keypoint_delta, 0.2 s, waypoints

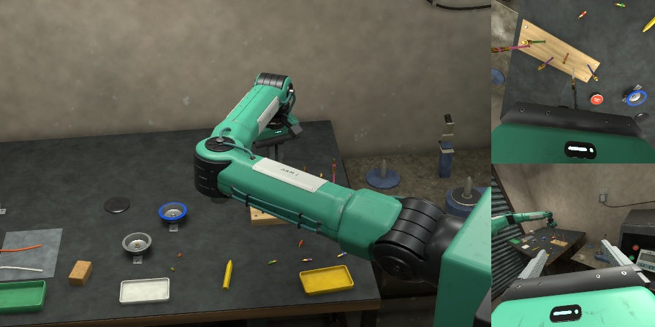R 754 887 1179, -65 7 76, 76 -4 65, 110. L 26 1135 1631, 1 100 1, -93 1 -36, 7. Camera 1280, -2 57 82, 100 4 0

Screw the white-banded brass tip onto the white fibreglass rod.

R500500500501500500501500500 L500500500504501510495501489
